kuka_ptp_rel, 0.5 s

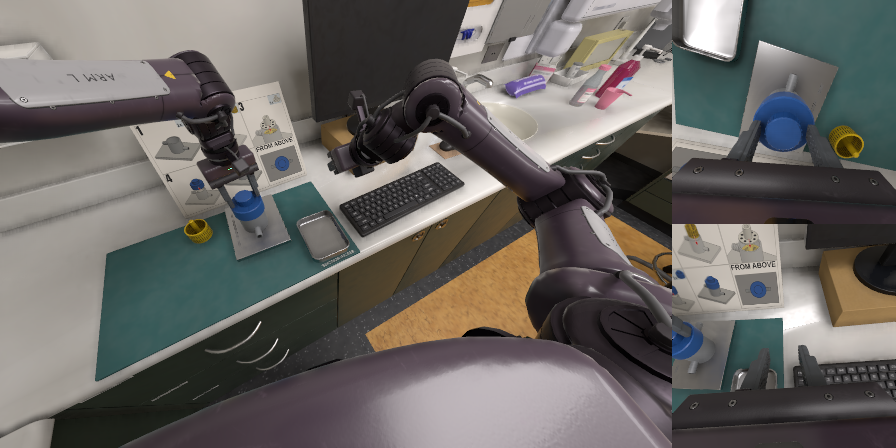R joints 67 50 -47 119 -84 -33 -52, 561 -159 203, 68 18 -71, 25 -97 0, 36. L joints 120 9 -130 72 -66 39 -7, 585 92 134, 0 0 -100, -37 93 0, 58. Torso joints 709. Base. Camera 128 -22 547, 59 -17 -79, -28 -96 0

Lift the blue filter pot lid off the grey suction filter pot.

R: PTP_REL {A1 0.13, A2 -0.04, A3 0.03, A4 -0.01, A5 -0.15, A6 0.08, A7 0.09}
L: PTP_REL {A1 0.46, A2 0.12, A3 -0.25, A4 0.52, A5 0.44, A6 0.29, A7 -48.43}
SET_torso({t1 -0.8})
